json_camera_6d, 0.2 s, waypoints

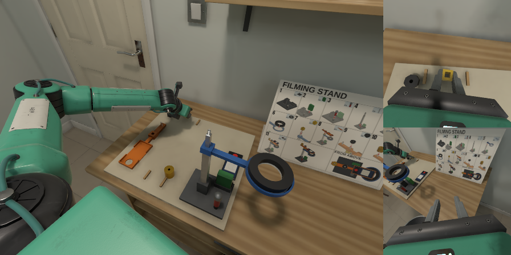R 458 189 273, -15 -6 99, 98 -12 14, 36. L -26 -66 890, 35 18 92, 85 36 -39, 23. Base. Head 34 42. Camera 599, 0 -74 -68
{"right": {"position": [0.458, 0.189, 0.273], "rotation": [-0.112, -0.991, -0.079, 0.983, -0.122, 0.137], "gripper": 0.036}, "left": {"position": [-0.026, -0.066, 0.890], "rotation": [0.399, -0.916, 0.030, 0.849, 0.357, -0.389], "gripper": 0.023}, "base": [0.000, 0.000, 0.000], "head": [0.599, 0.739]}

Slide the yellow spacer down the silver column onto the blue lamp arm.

{"right": {"position": [0.458, 0.189, 0.273], "rotation": [-0.112, -0.990, -0.080, 0.983, -0.123, 0.137], "gripper": 0.036}, "left": {"position": [-0.021, -0.075, 0.852], "rotation": [0.454, -0.891, 0.004, 0.800, 0.406, -0.442], "gripper": 0.000}, "base": [0.000, 0.000, 0.000], "head": [0.599, 0.739]}
